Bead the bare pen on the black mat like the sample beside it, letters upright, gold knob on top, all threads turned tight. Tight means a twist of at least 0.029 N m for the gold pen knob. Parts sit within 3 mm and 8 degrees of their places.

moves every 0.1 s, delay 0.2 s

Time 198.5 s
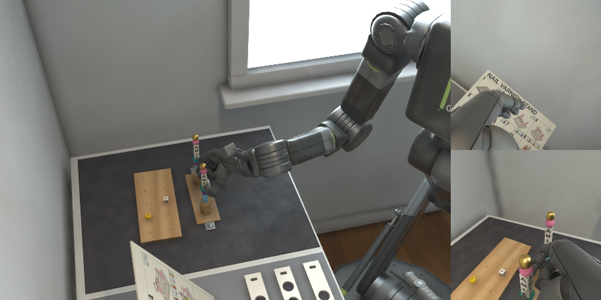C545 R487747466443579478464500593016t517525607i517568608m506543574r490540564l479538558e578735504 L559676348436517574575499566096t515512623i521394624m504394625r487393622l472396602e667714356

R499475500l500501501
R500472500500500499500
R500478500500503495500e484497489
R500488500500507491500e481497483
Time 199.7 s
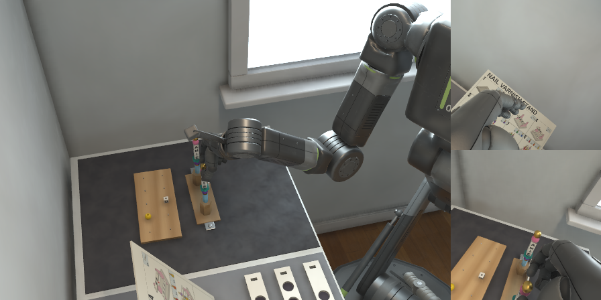C545 R488734467468594492490506599016t517525607i517568608m506543574r490540566l478539559e567730475 L559676348435517574575499566096t515512623i521394624m504394625r487393622l472396602e667714357

R500496501502512485500e488472456
R500496500501511486500e487471462
R500496500501510488500e487472470
R501497500501508490500e488476478
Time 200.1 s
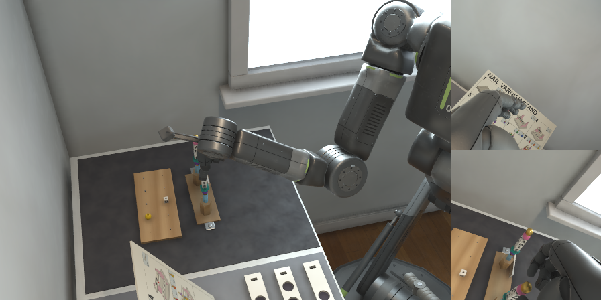C545 R488733467488599497508504600016t517525607i517568608m506543574r490540566l478539559e564720454 L559676348435517574575499566096t515512623i521394624m504394625r487393622l472396602e667714356

R501500501501505494500
R501504501
R500503502
hold
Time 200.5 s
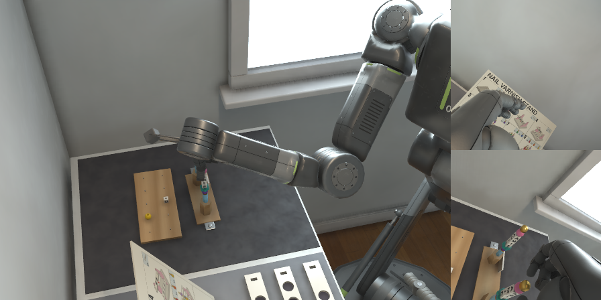C545 R489733466500600499518501598016t517525607i517568608m506543574r490540566l478539559e559711444 L559676348436517574575499566096t515512623i521394624m504394625r487393622l472396602e667714356

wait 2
R500500501500499500500t500505500i500495500
hold
R500499501500499500500i501495500
R501499501500499500500i501494500
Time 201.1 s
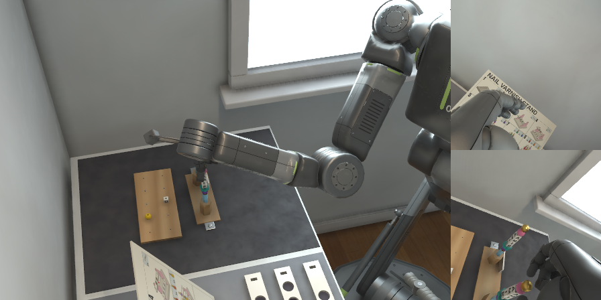C545 R489734466500600499518501598014t517526607i517567608m506543574r490540566l478539559e559711444 L559676348436517574575499566096t515512623i521394624m504394625r487393622l472396602e667714356

R501499501500498500500t500501500
Rt500502500i500494500
Rt500503500i500494500
R500499501500499500500t500504500i501494500e500503504
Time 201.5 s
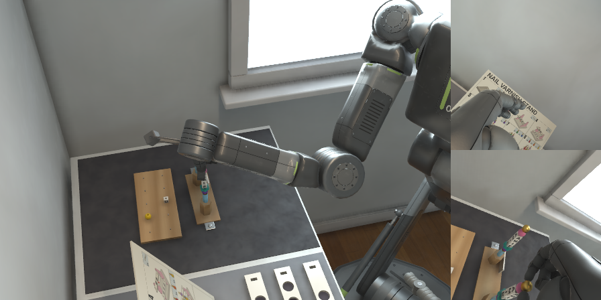C545 R489734467500600499516501599006t517531607i518560608m506543574r490540566l478539559e559711445 L559676348436517574575499566096t515512623i521394624m504394625r487393622l472396602e667714356

Rt501505497i501495496m500500499r500500499l500500499
R500500502500497500500t501511493i502489492m500500497r500500497l501500497
R500499501500488501500t502516490i503485489e506511510
R500499502500477501500m500500497r500500497l501501497e509521522
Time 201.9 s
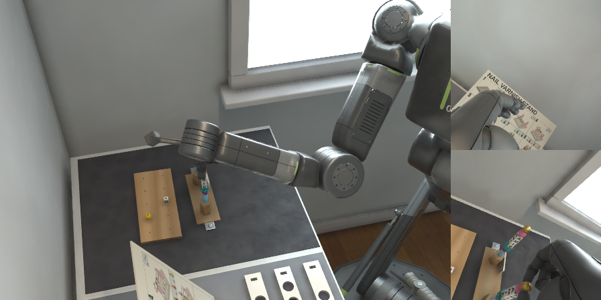C545 R489734467500600499514501599003t517532607i519557609m506543574r490540566l478539559e559712446 L559676348436517574576499566096t515512623i521394624m504394625r487393622l472396602e667714356

R500499503500463500500t502516492i504484490m500500497r500500497e510533542
R500498503499452500500m500500497r500500497l500500498e509536558
R500499502499446500500m500500497r500500497l500500498e512531558
R499499502499444500500
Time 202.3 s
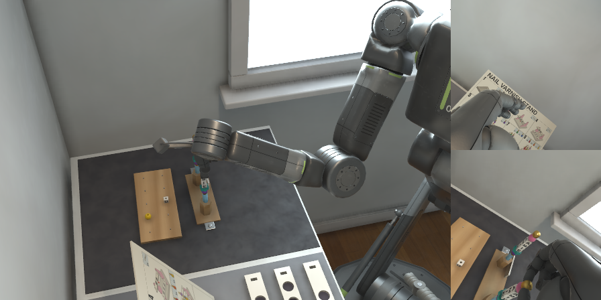C545 R489734467500600500483500599001t519534606i519556608m506543570r490540562l479540556e563720455 L559676348436517574576499566096t515512623i521394624m504394625r487393622l472396602e667714357

R499499502500445500500m500500497r500501497l500501498
R498499502500445500500e509513544
R498499501499445500500m500500497l500501498
R498499501499445500500t500516491m500501498r499501499
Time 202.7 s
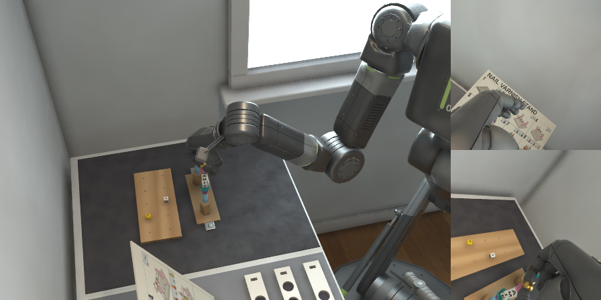C545 R488734467501600500419501559001t519534606i519556608m506543566r490540559l479540553e568731476 L559676348436517574576499566096t515512623i521394624m504394625r487393622l472396602e667714357

R498499502499445500500
R498499501499445500500
R498499501499445500500m500501499r500502499
R498499500499445500500
